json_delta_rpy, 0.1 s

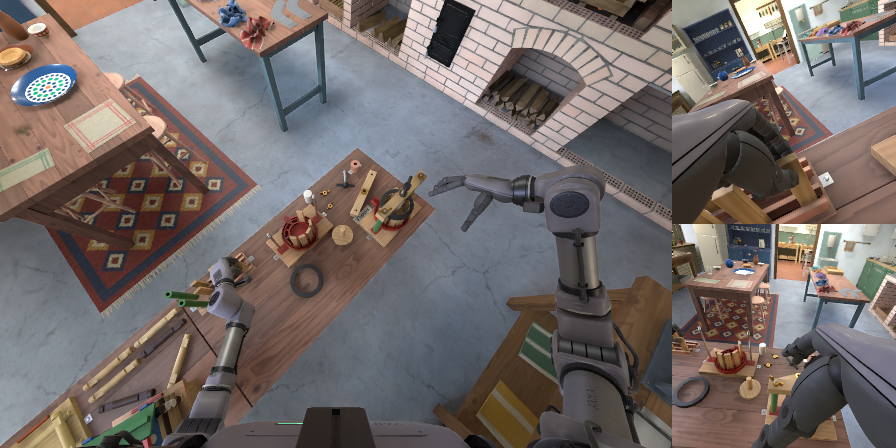R 461 -291 459, -25 42 -87, 86 52 0, 96, tips 15 -12 123, 26 105 124, 5 106 125, -16 106 122, -40 102 103. L 384 387 109, 32 -5 -95, -70 -69 -20, 9, tips 15 -33 125, 21 -57 126, 5 -57 126, -11 -40 66, -27 -38 60. Base. Head 0 69. Camera 216 0 981, 36 0 -93, 0 -100 0

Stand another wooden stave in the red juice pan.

{"left": {"grip": 0.00, "thumb": {"thumb_x": 1.0, "thumb_y": -6.9, "thumb_z": -2.9}, "index": {"index_x": -1.0, "index_y": 3.3, "index_z": -1.1}, "middle": {"middle_x": 0.0, "middle_y": 4.2, "middle_z": -2.0}, "ring": {"ring_x": 0.0, "ring_y": 0.0, "ring_z": -2.0}, "little": {"little_x": 0.0, "little_y": 0.0, "little_z": -2.0}}}
